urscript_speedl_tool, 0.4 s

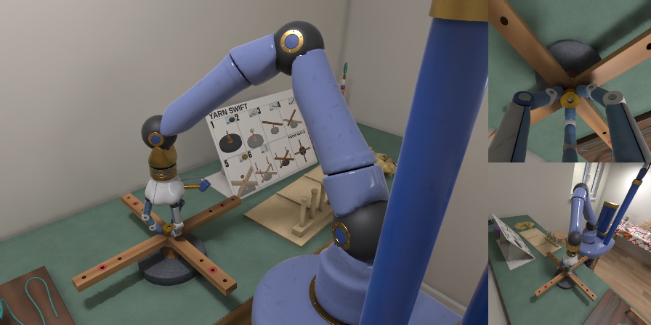R -179 546 685, -1 100 0, -39 0 -92, 25, tips 0 -19 145, 19 9 146, -18 12 146. Base. Camera 1471, 0 47 88, 100 -1 0

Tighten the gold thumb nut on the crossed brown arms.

speedl(in_tool([0.001, 0.003, -0.002, 0.01, 0.00, 2.03]), a=5)
rq_move(236)
set_thumb([0.000, 0.000, 0.000])
set_index([-0.004, 0.003, -0.001])
set_middle([-0.003, -0.001, 0.001])
set_base([0.000, 0.000, 0.000])
